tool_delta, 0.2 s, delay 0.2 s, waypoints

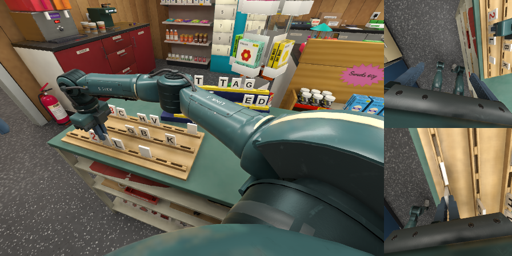R -331 394 403, -1 100 0, 32 0 95, 6. L -363 163 149, 0 100 0, 73 0 68, 110. Base. Head -43 41. Camera 469, 0 66 75, 100 0 0

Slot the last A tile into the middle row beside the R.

R487512415500499513494 L500500500 B500500500
